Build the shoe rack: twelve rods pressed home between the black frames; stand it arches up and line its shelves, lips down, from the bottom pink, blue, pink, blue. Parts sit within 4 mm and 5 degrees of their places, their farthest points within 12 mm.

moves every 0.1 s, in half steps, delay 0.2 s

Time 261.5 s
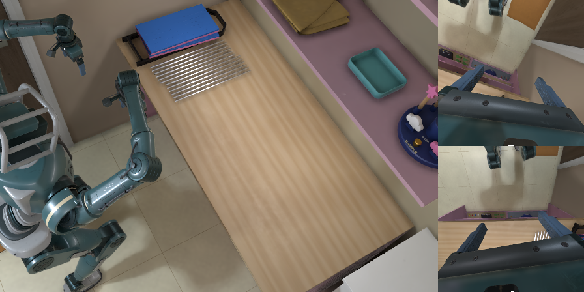C560 R446859480501600500435501576110e463815408 L382871547500600501435500576110e307830541

hold
R500494500 L500494500
R500480500e500482500 L500480500e500482500
R500464500e500464500 L500464500e500464500
R500452500e500454500 L500454500e500454500
R500452500e500456500 L500454500e500454500
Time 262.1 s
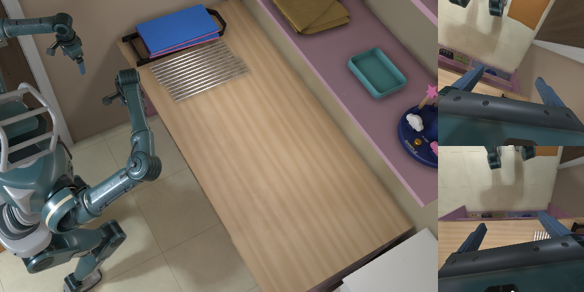C560 R446854480501600500435501576110e462812408 L382867547501600501435500576110e307826541

R500458500e500456500 L500458500e500456500
R500472500e502464499 L500470500e500464502
hold
hold
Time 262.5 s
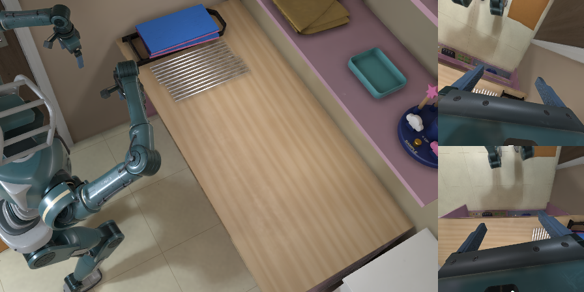C560 R446846480501600500435501576110e463803408 L382858547501600501435500576110e307817541

hold
hold
hold
B501500499
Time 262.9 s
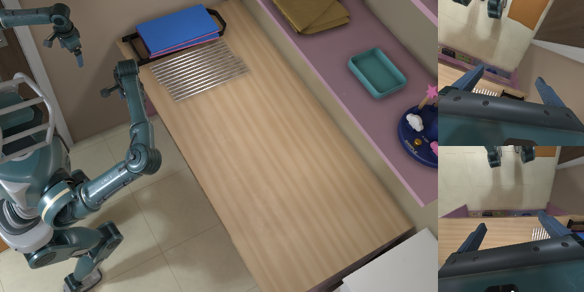C560 R446846480501600500435501576110e463802408 L382858547500600501435500576110e307817541

B508497494
B518493485
B530488475
B541484466
B550480458
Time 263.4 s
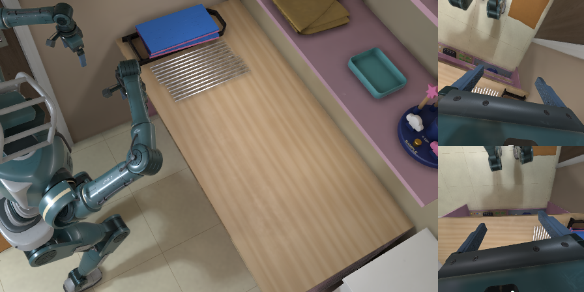C560 R452845480501600500437501578110e469802406 L390858548501600501437500578110e319817546

B556478453
B560476450
B561475448
B561475448
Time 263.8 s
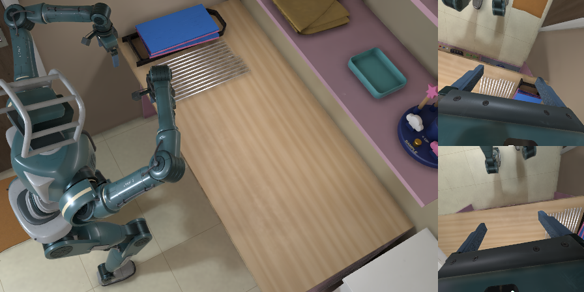C560 R480846475501600500447501585110e489802399 L427858550501600501448500585110e359817557

B558476451
B552478456
B544482462
B535486470
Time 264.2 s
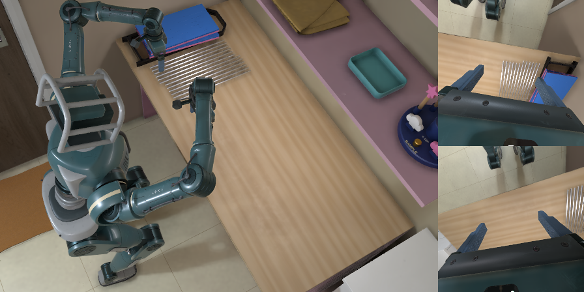C560 R513846464501600500461501592110e509802388 L472858546500600500461500592110e404817563

B525491479
B514495488
hold
hold
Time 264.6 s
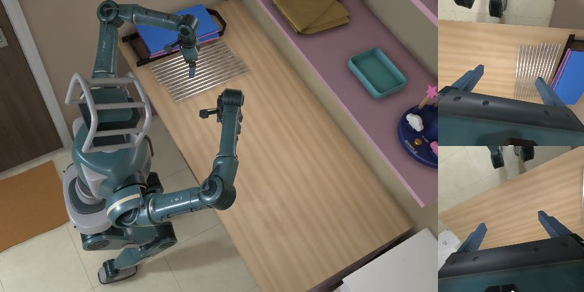C560 R530846456500600500468500595110e518802382 L496858541500600500468500595110e425817564

hold
hold
hold
hold
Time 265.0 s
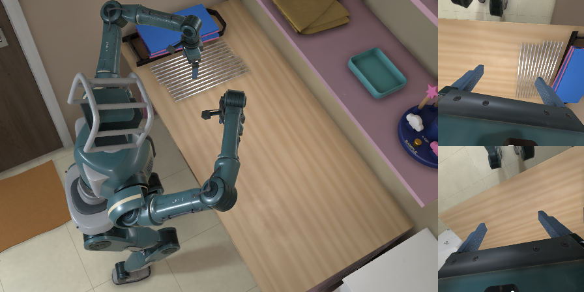C560 R530846456501600500468501595110e518802382 L496858541501600500469500595110e425817564

hold
R502500500502502500500
R506496501506508501500e506510491
R512488503516522502500e517524480
R524480502526538504500e527542468
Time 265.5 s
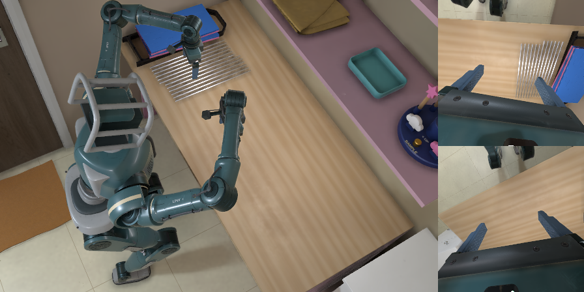C560 R530846456500600501469500595110e519803381 L496858541501600500469500595110e425817564

R538474497533552508500e530556454
R550468488538564514500e530564448
R557464477541570517500e525568442
R559466469537566517500e518564445
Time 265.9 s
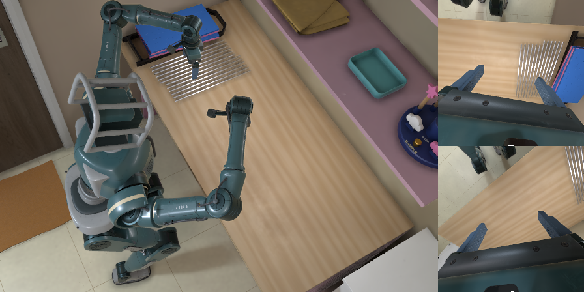C560 R536841456499598520500480598110e525814373 L496858541501600500469500595110e425817564

R554474466531558516500e511554455
R540482473521542514500e504538466
R520490484513524507500e502518484
R507494496
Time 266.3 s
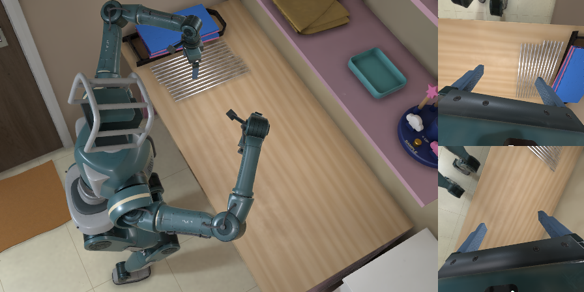C560 R548834449503590544545459579110e527825363 L496858541501600500469500595110e425817564

hold
hold
hold
L502500500
L506502500500504498500
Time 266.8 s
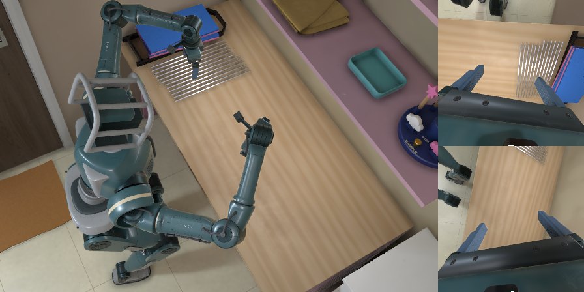C560 R549833448504588547551457575110e527826362 L496858541501600500469500595110e425817564

L514506501500508494500
L524510502500510490500
L532514504499514487500e509516506
L540516504500518484500e510522509
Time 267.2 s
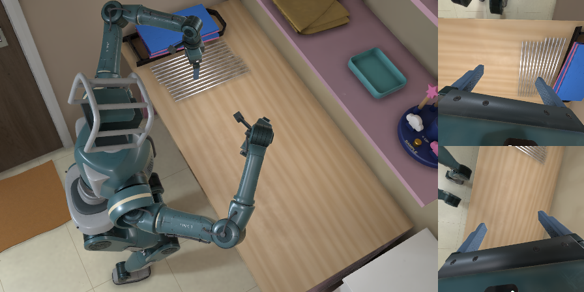C560 R549833448504588547551458575110e527826362 L499859541505600500473501596110e425818564

L548518506501522480500e510524509
L556518508504526476500e512526509
L564518510505530472500e512530511
L567518511508534469500e509536513
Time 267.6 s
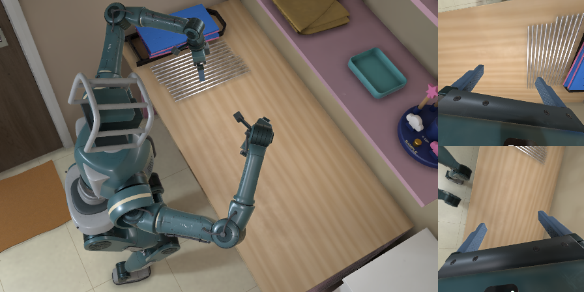C560 R549833448504588547551458575110e527826362 L509863542518598499489503599110e428823566

L571518514511534466500e510536511
L574516519513536464500e508538510
L575510521518538461500e503542511
L574508525523538458500e501546511
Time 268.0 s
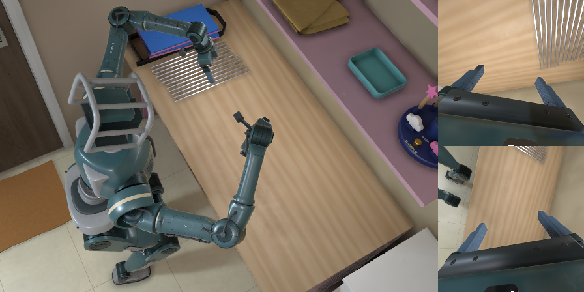C560 R549833448504588547551458575110e527826362 L524867545541591498515495599110e430830568

L571504530527538457500e498546510
L567500535534538457500e494546509
R500500500 L562494540540536456500e492550508
L555490545544534455500e488552507
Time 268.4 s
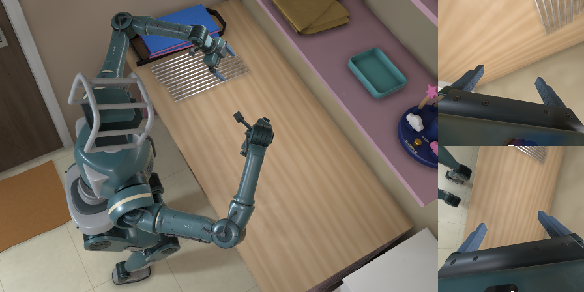C560 R549833448504588547551458575110e527826362 L539867551566575500536469588110e430839570

L546488549550532457500e482546506
Re500500500 L534484552558530459500e478544505
Re500500500 L524480551564528460500e475542502
Re500500500 L515480549569524462500e473538501
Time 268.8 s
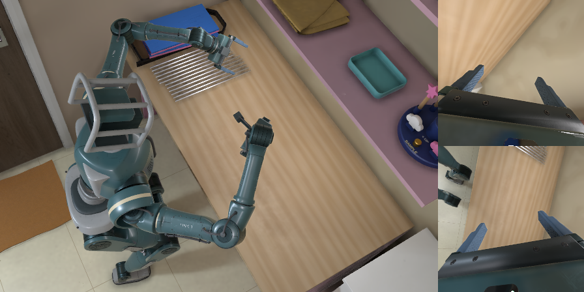C560 R549834448504588547551458575110e527826362 L548865559584554503539434565110e429847571

L505480545573522465500e471536499
L496480540576520468500e469530499
L489480536577518472500e468526498
L484480529579516474500e468520498
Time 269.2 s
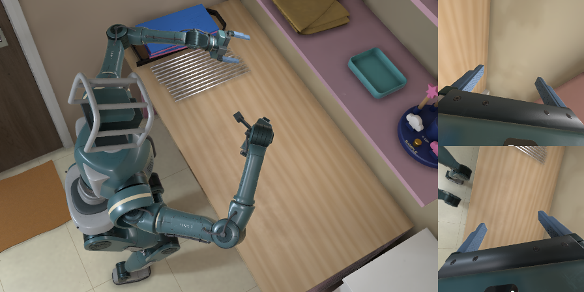C560 R549833448504588547551457575110e527826362 L550861569596526508524404516110e423855572

L480482522580516477500e470520497
L476486515580514479500
L473490508579514481500
L473494499577514482500
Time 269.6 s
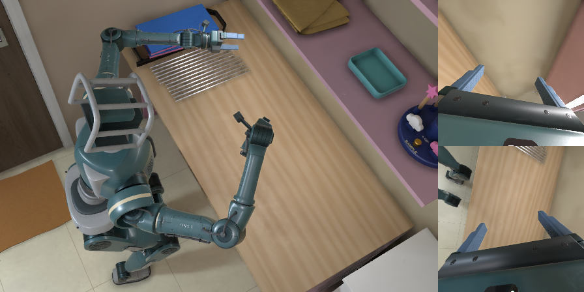C560 R549833448504588547551457575110e527826362 L545857575600501503502412452110e415861571

L473496493572514483500
L472502489570514485500
L472504487565514486500
L473508485559512488500
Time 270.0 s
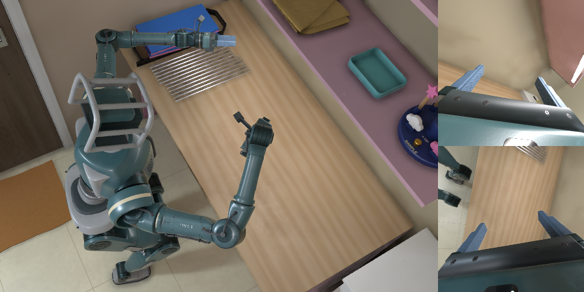C560 R549833448504588547551458575110e527826362 L539856574599489490486451414110e410862570

L475512485552512490500
L477512484548512491500
L481514487541512492500e490504498
L483514487533510494500e492504498
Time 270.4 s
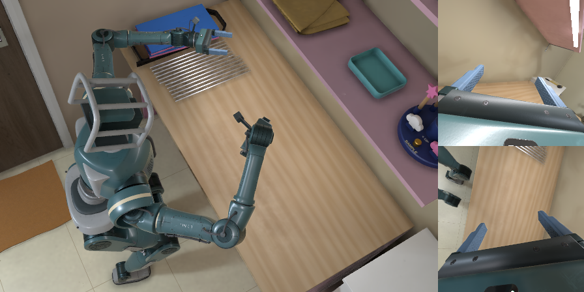C560 R549833448504588547551458575110e527826362 L534858571597488478477485404110e407861570

L486512488526508496500e492502498
L488506491519506497500
L493506494513504497500
L496504499
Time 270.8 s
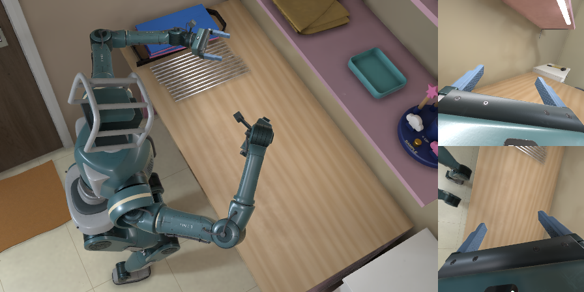C560 R549833448504588547551457575110e527826362 L530861569594490469470510405110e405861570

hold
hold
hold
hold
L500500498500502500500e500516498
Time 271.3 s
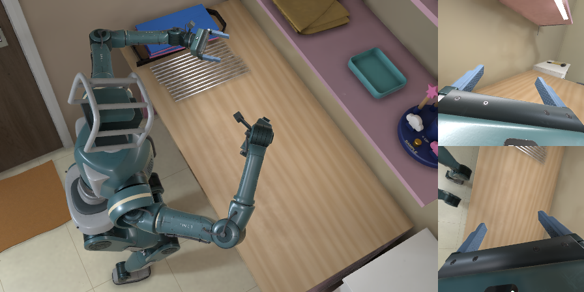C560 R549833448504588547551458575110e527826362 L530862568594490468469513406110e405861570

Le501536494
L500502498500500500500e502542492
Le502538492
L500498500e504540491
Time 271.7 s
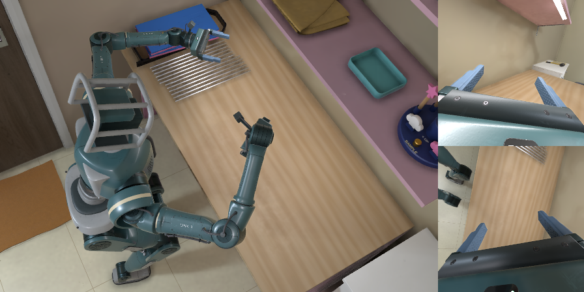C560 R549833448504588547551458575110e527826362 L530862568594490467469513406110e405866569

Le507542489
Le509544488
L502500499e511542488
Le514544487
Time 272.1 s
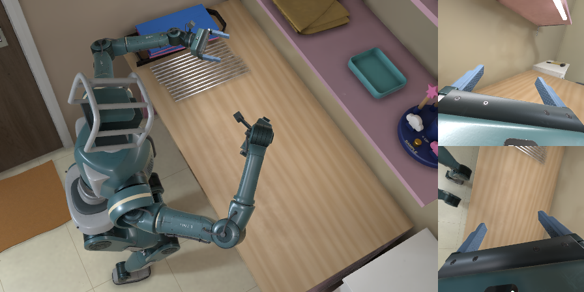C560 R549833448504588547551458575110e527826362 L530862568594490467469513406110e406875566

hold
hold
hold
hold
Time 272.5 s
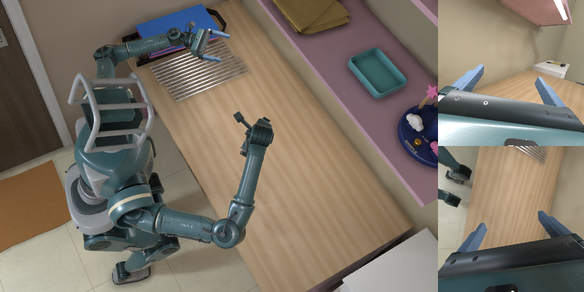C560 R549833448504588547551458575110e527826362 L530862568594490468469513406110e408881565

R503500495501504502500 L491502502502500499470
R508498485503510503500 L478506505507500496500
R514494470509518506500 L461510509516498494500
R521492458514526510500 L443514513523498491500
R529490443517536513500 L423520518532496489500
